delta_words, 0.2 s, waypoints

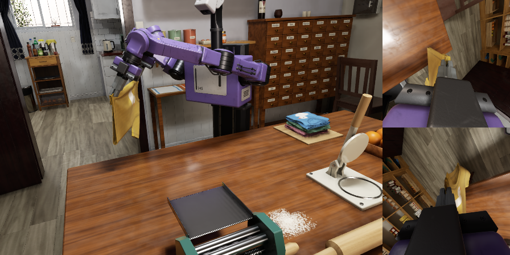R -269 213 1246, -50 87 4, 86 50 -7, 4. L -293 215 963, -52 84 -18, -85 -48 21, 4. Base. Camera 531, -2 35 93, 100 5 0

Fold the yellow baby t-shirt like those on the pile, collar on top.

R left 1 tipaway 0 close 1 L up 1 ccw 1 close 1 B500500634
